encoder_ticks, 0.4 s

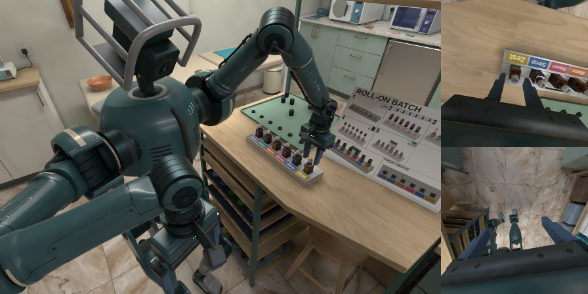R joints 112 53 -91 120 -70 98 -112, 366 -199 232, 0 0 -100, 0 -100 0, 110. L joints 139 -1 146 116 39 36 -169, 366 390 98, -1 -1 -100, -95 33 1, 38. Torso joints 442. Base. Camera 580 -348 685, -53 60 -60, 77 64 -4
3328,2657,1008,3412,1252,3159,769,110,3633,2037,3712,3367,2495,2460,123,38,442,0,0,2048

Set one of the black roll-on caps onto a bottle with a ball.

3327,2656,1008,3411,1251,3159,769,110,3645,1991,3666,3339,2506,2547,240,38,442,0,0,2048
